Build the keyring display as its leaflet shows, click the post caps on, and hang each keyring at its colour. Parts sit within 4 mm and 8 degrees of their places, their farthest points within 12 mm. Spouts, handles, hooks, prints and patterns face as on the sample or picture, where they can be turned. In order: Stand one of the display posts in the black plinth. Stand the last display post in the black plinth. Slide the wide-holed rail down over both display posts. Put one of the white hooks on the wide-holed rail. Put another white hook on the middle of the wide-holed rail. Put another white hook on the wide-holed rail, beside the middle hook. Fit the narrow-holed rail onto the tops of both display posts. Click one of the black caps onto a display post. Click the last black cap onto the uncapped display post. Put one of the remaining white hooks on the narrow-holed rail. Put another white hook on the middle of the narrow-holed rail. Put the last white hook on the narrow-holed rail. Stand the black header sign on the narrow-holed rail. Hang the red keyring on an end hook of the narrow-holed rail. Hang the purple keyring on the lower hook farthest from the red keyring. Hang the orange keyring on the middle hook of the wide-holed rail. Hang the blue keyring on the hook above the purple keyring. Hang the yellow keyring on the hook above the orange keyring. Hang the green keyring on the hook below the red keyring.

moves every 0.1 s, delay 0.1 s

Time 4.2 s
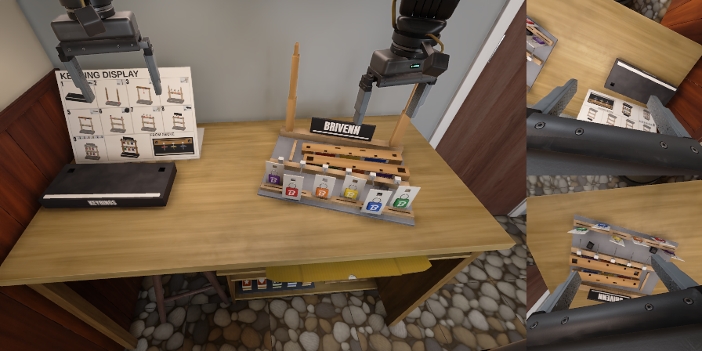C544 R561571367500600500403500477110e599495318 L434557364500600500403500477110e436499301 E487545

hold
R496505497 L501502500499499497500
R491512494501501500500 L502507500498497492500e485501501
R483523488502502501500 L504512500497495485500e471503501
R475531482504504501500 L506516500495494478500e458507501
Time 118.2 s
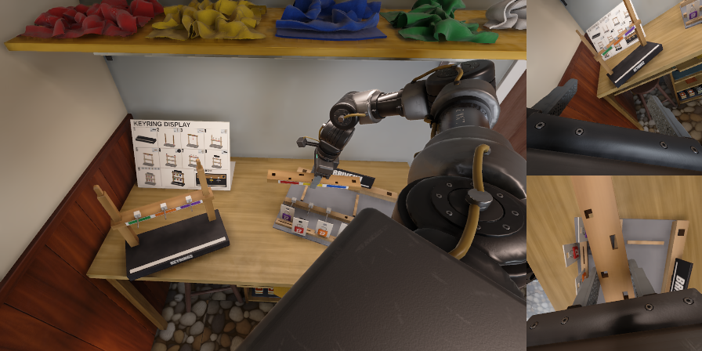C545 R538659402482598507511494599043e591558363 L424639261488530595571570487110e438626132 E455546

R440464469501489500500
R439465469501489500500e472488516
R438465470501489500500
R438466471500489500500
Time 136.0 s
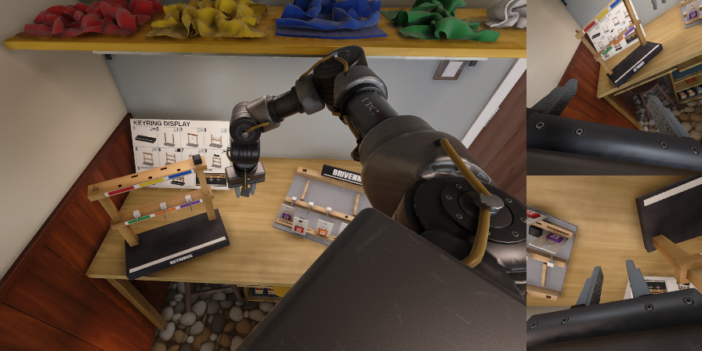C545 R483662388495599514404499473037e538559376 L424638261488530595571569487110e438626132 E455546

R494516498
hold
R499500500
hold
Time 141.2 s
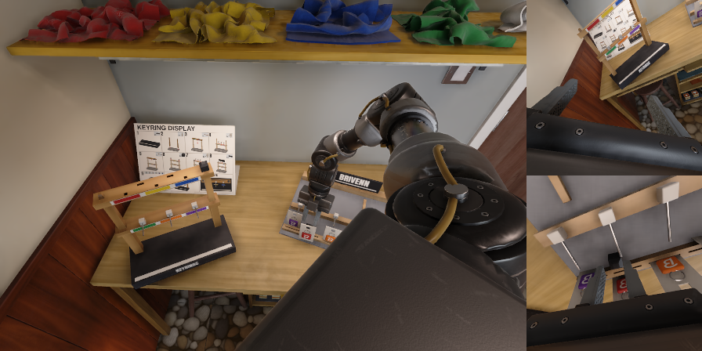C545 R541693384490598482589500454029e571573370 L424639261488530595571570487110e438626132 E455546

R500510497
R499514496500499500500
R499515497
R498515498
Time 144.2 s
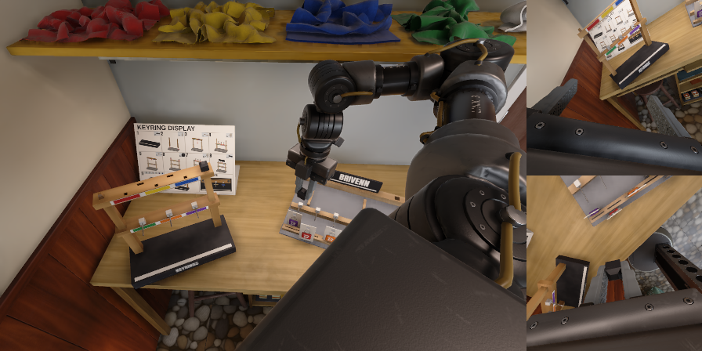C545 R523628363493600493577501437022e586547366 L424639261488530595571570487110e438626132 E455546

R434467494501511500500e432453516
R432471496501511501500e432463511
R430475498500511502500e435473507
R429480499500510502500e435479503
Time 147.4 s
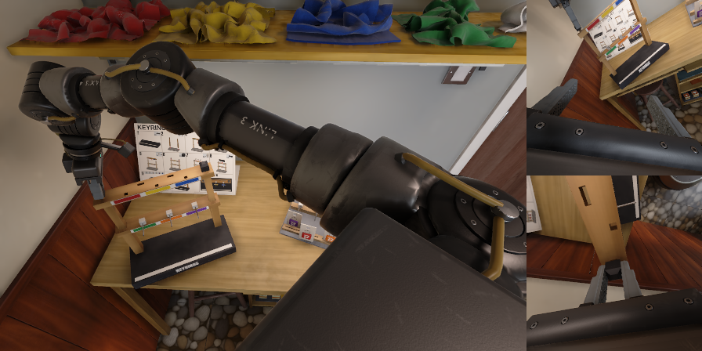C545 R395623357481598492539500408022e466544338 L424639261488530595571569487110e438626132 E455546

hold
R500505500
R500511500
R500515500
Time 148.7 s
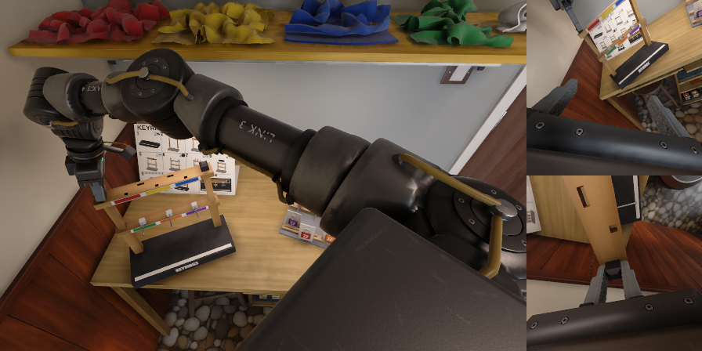C545 R395625358481598492539501408022e465546339 L423639262488530595571570487110e437626133 E455546

R499501500500500500500
hold
R502496499
R503488500
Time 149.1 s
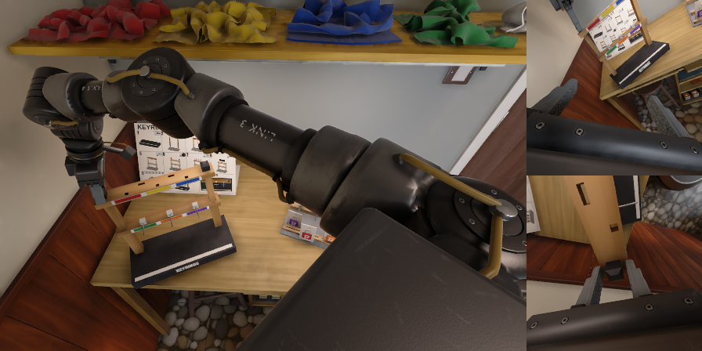C545 R395626357481598492539500408037e466545338 L424639261488530595571569487110e438626132 E455546

R505478502
R510468503500499500500
R520465504500498499500
R539467503500496498500e540467534
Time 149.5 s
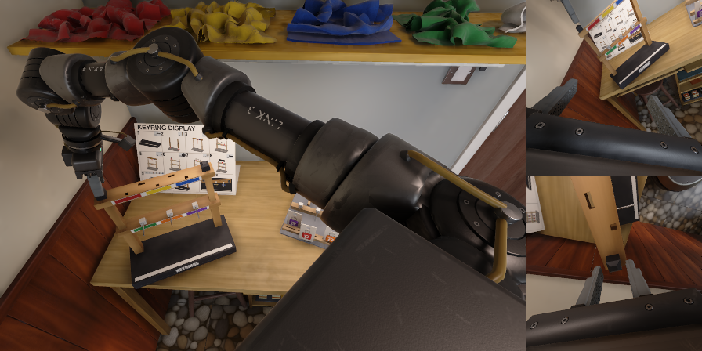C545 R398617358481598492540500408037e469540341 L424639261488530595571569487110e438626132 E455546

R557473502500495498500e555468544
R570481503501493497500
R576488503501492497500
R577495504501491497500
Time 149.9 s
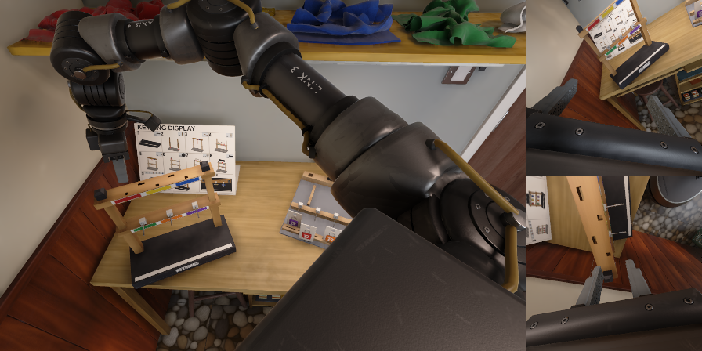C545 R419607359485599493546501411037e487528356 L424639261488530595571569487110e438626132 E455546

R577499503501491497496
R577501504501490496500
R578503505502490496500e564494518
R578505507502489496500e563488511
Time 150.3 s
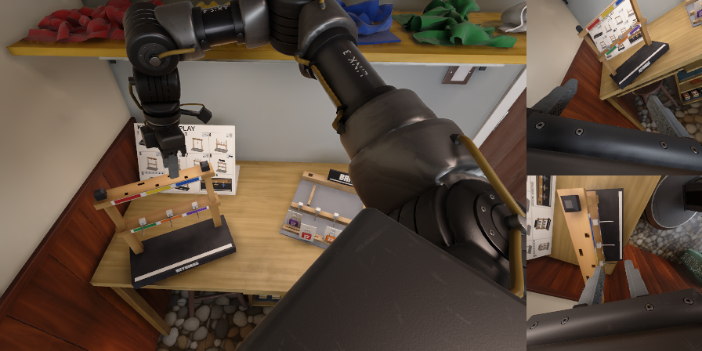C545 R448606361489599493557501418033e513525368 L424639261488530595571569487110e438626132 E455546

R578507508502489496500e562489507
R577509509502489496500e561497505
R576511511503489496500
R574516514504488496500
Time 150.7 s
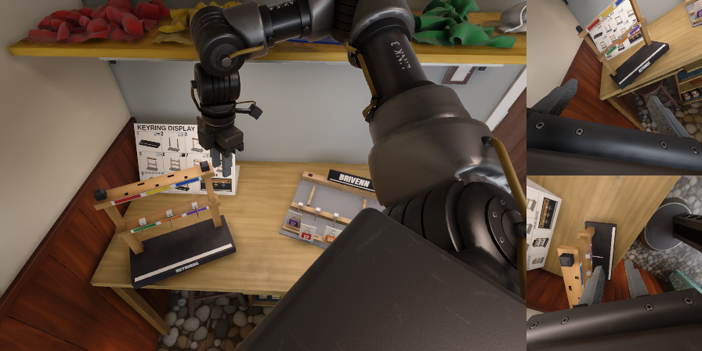C545 R477609364494600495568501427033e537522372 L424639261488530595571570487110e438626132 E455546

R573519516505488495500
R571525517505489495500
R568529517505489496500e555523493
R565535517505489496500e552527491
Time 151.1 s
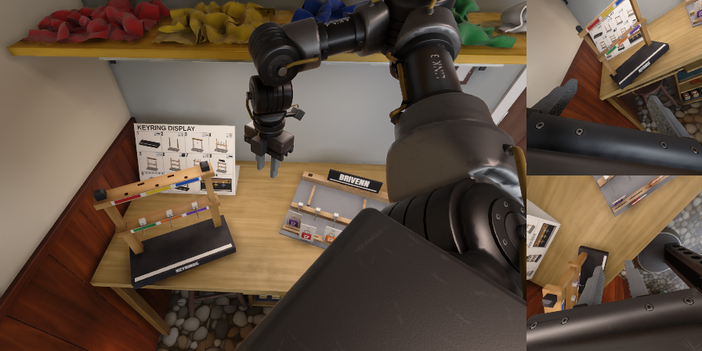C545 R505617371499600501578502438033e560529372 L424639261488530595571569487110e438626132 E455546

R562540517506489496500e547533489
R559546517506490495500
R556548518506491496500
R552551517505491496500
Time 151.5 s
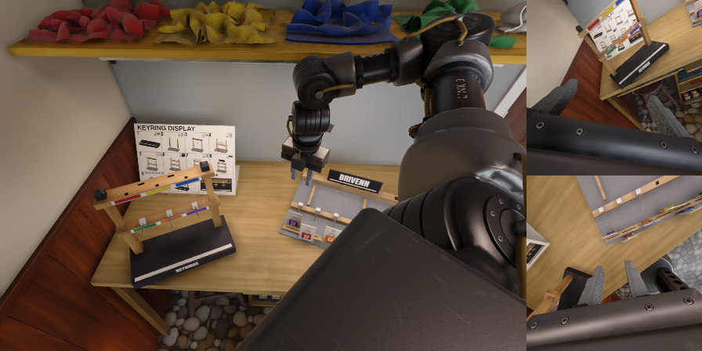C545 R528633377503600508586501450033e580541368 L424639261488530595571570487110e438626132 E455546

R550554516505492497500e534533483 Le500501500
R547557516505492497500e528529483
R546558516505494497500e521525485
R542560516505495498500
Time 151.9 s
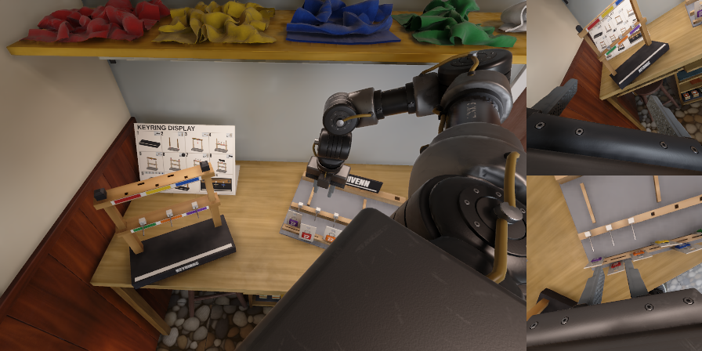C545 R547654384506599515591500460033e593553362 L424639261488530595571569487110e438626132 E455546

R539562515504496499500
R533560514
R526555513502499500500e487521506
R516545510e486522506
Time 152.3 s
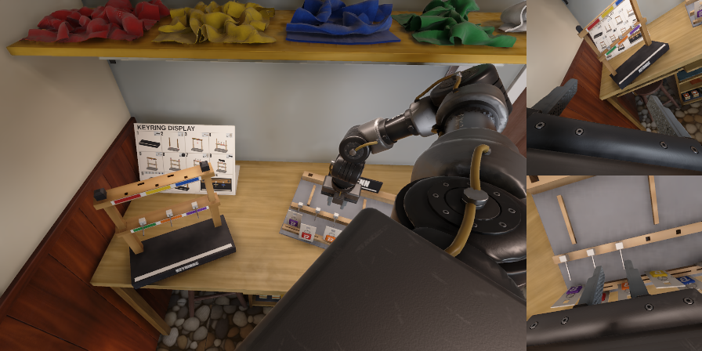C545 R562677389508598519593499464033e594559361 L424639261488530595571570487110e438626132 E455546

R508534507
R502518503
R500507501
hold
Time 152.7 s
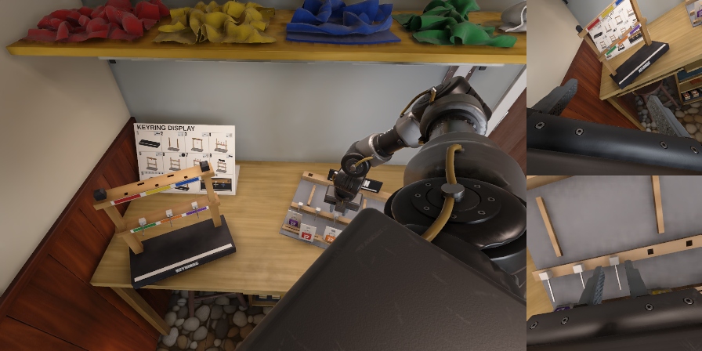C545 R566688391508598520593500464033e590566363 L424639261488530595571569487110e438626132 E455546

hold
hold
hold
R498500500
hold
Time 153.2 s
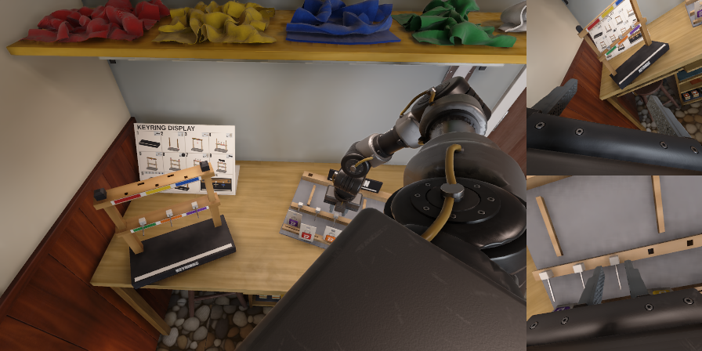C545 R566688392508598520593500464033e590566363 L424639261488530595571570487110e438626132 E455546

hold
hold
R501505501
R501511502
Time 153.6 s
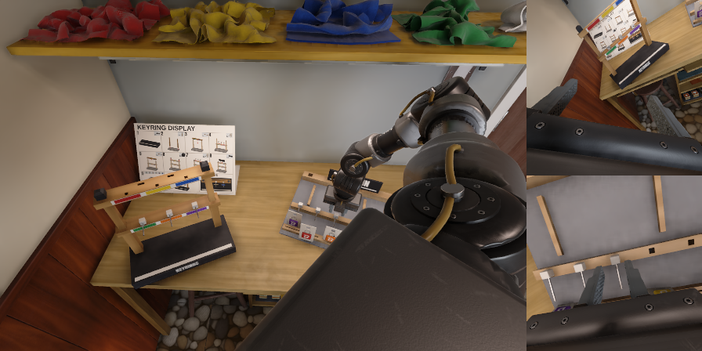C545 R566688392508598520593500464033e589566363 L424639261488530595571569487110e438626132 E455546

R502515503
R502516503
R501515503
R501513502
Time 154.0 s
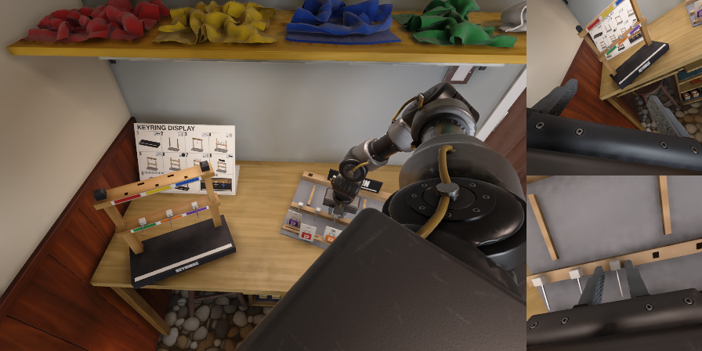C545 R566694393508598520593500464033e586569364 L424639261488530595571569487110e438626132 E455546

R500508501
hold
hold
R500500500500500500467
hold
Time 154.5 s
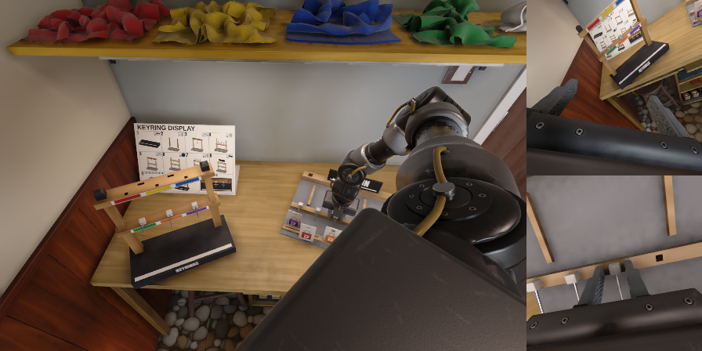C545 R566697393508598520593500464033e584572364 L424639261488530595571570487110e438626132 E455546

hold
hold
hold
hold
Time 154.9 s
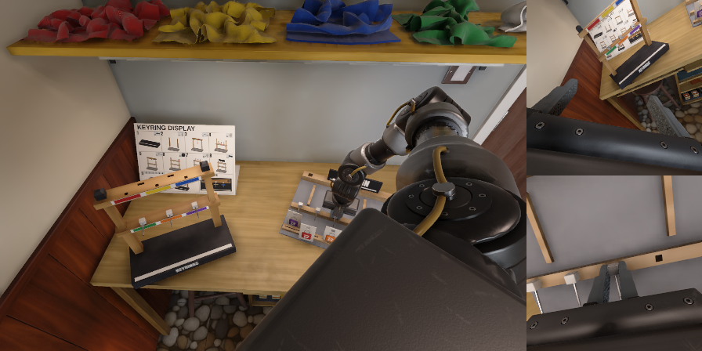C545 R566697393508598520593500464015e584572364 L424639261488530595571570487110e438626132 E455546

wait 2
R500489500
R499477500
R494465499
R487458496499499501500
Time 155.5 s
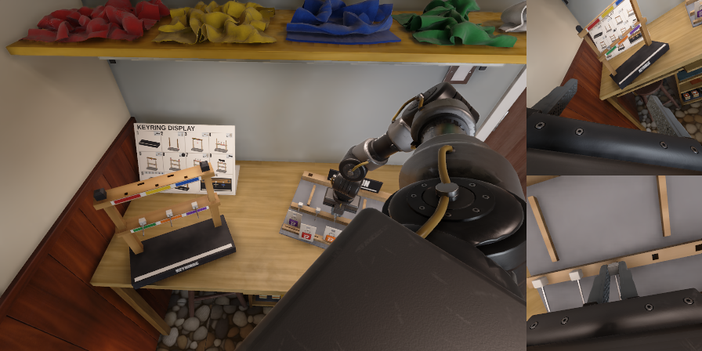C545 R566691393508598520593500464015e586570364 L424639261488530595571569487110e438626132 E455546

R474451491498497501500
R463447488498495502500
R453445486498493503500
R450446484497493504500
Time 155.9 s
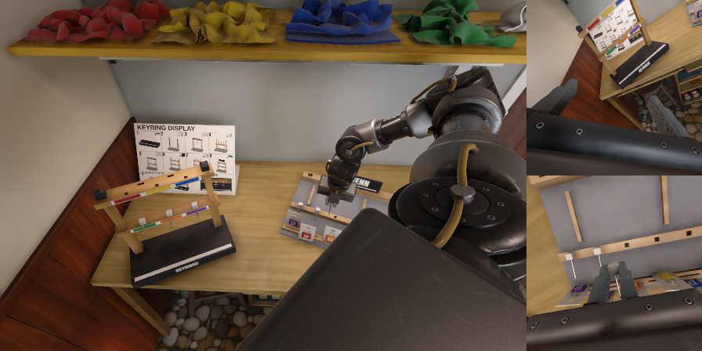C545 R555673390505598519595502468015e593561361 L424639261488530595571570487110e438626132 E455546

R447448483496492504500
R446449483496491505500e484488510
R444449483496490505500
R444449483496490505500
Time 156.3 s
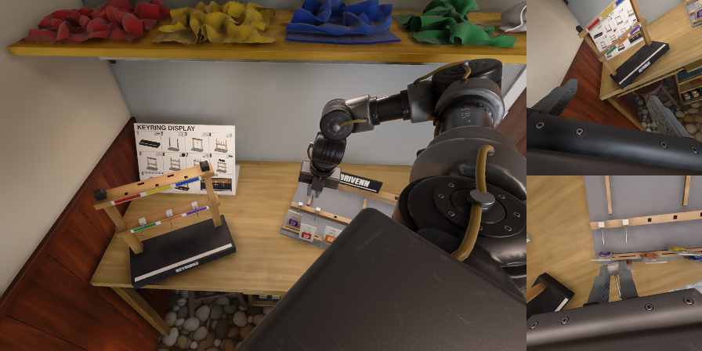C545 R536653384497599515597507478015e592557363 L424639261488530595571570487110e438626132 E455546

R444450483497490505500
R444449483497489505500
R445449483498489504500e466477516
R445448484499489504500e459465514
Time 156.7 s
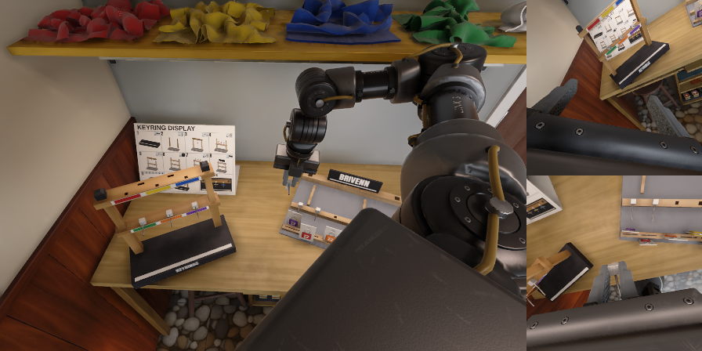C545 R515633377488599510599513491015e583551368 L424639261488530595571570487110e438626132 E455546

R444449485500489503500e454453512
R444451486501489501500e449446508
R440456487502489500500e440448505
R437466489504490499500e434458502
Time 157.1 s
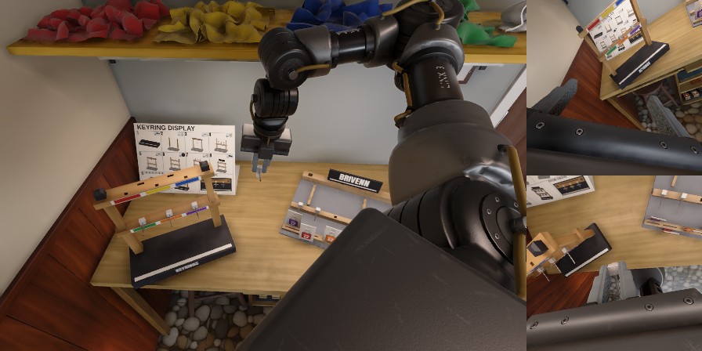C545 R494614371484598509599515506015e565535372 L424639261488530595571570487110e438626132 E455546

R432476490504490498500
R428485490504490497500
R426494490504490497500
R425499491505490497500
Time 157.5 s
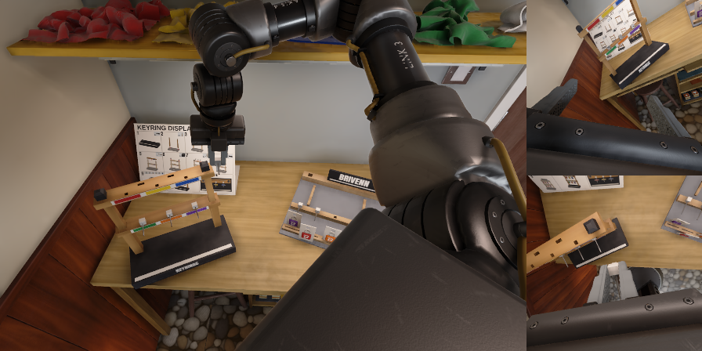C545 R468605367486598512597511520015e538522372 L424639261487530595571570487110e438626132 E455546

R427504491505491496500e419496478
R427507491505492496500e420499472
R427510492505492496500
R428513492504493497500
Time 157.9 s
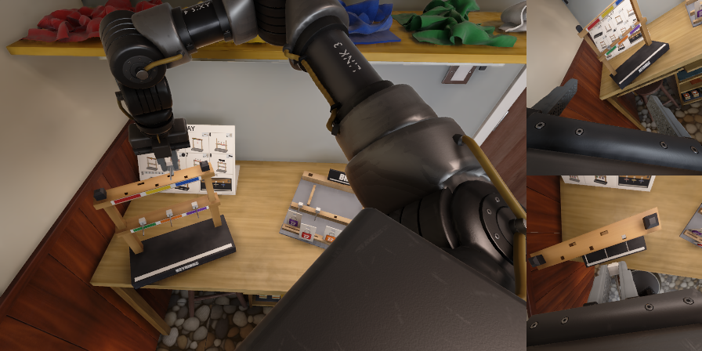C545 R440607363490598516595504532015e507520364 L424639261487530595571570487110e438626132 E455546

R433516493503494498500
R439518494502496499500
R456519496502497500500
R472520498
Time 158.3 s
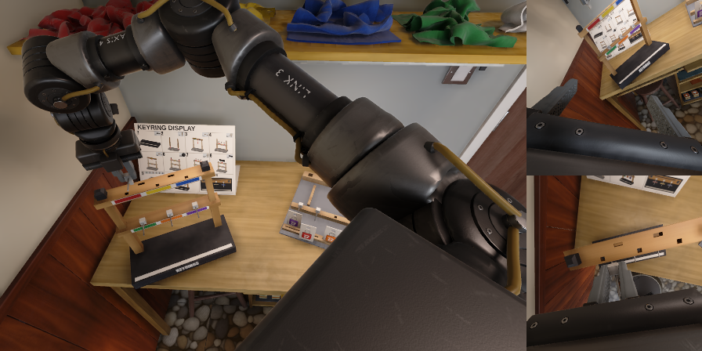C545 R414613360492598518592500539015e481526350 L424639261488530595571569487110e438626132 E455546

R488517501
R497512502
R501506502
hold
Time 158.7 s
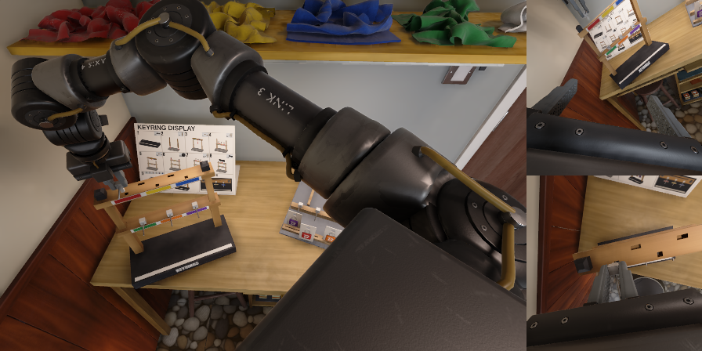C545 R409619360492598519592500539015e473532344 L424639261488530595571569487110e438626132 E455546

hold
hold
hold
R501500500
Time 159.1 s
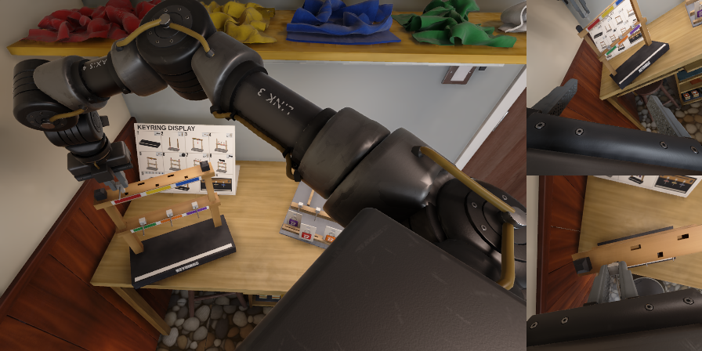C545 R409619360492598520592500539015e473532344 L424639261488530595571569487110e438626132 E455546

hold
R502500500
hold
hold
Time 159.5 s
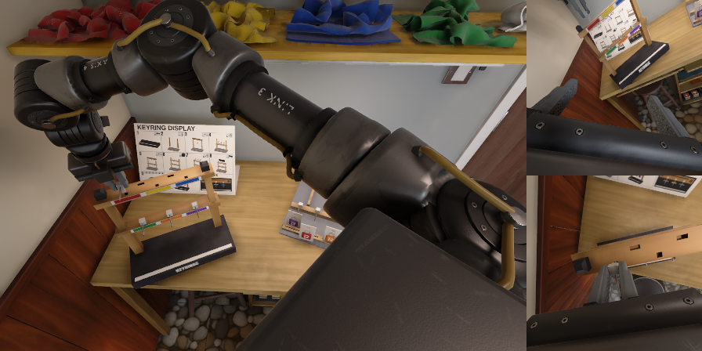C545 R410619360492598519592500539015e473532345 L424639261488530595571569487110e438626132 E455546

hold
R500501500
R501503500
R502505499
R501506499
